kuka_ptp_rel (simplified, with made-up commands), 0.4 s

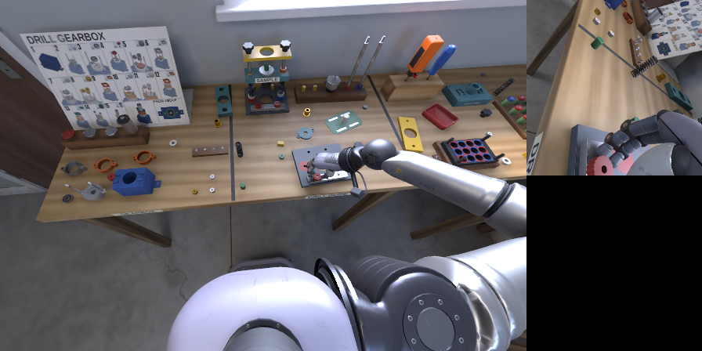R joints 104 88 53 124 95 36 150, 383 -205 42, 1 0 -100, 55 83 0, 17, tips 7 25 104, 22 54 105, 6 55 106, -9 36 47. Torso joints 808. Base. Head -6 63. Camera 112 -9 610, 45 -4 -89, -10 -99 0

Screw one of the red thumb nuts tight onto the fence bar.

PTP_REL {A1 -0.01, A2 0.05, A3 0.03, A4 0.01, A5 0.03, A6 0.02, A7 -0.05}
GRIP(35.5)
SET_thumb({thumb_x 3.4, thumb_y -11.3, thumb_z 0.3})
SET_index({index_x -0.7, index_y 7.8, index_z 0.2})
SET_middle({middle_x 0.4, middle_y 6.2, middle_z 0.2})
SET_ring({ring_x 0.0, ring_y -1.9, ring_z 5.0})
